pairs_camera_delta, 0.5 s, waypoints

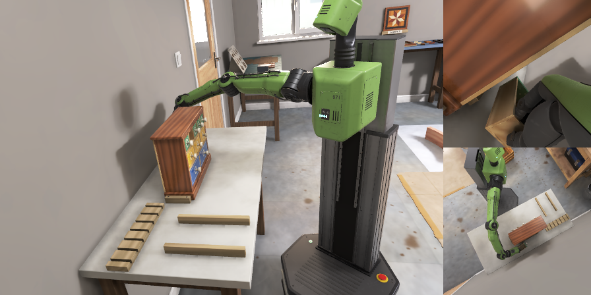R -244 -15 1464, -25 92 29, -15 26 -95, 0, tips 15 38 124, 26 50 125, 6 53 125, -10 40 59. Base. Camera 663, -11 -90 -42

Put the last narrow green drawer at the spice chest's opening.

position x=-6 y=-51 z=-24 rotation rx=-0.1 ry=+0.0 rz=+0.1 thumb thumb_x=+4 thumb_y=+23 thumb_z=-9 index index_x=-5 index_y=-12 index_z=-5 middle middle_x=-1 middle_y=-10 middle_z=-6 ring ring_x=+0 ring_y=+0 ring_z=+0 | base forward=+0 left=+0 turn_left=+0.0
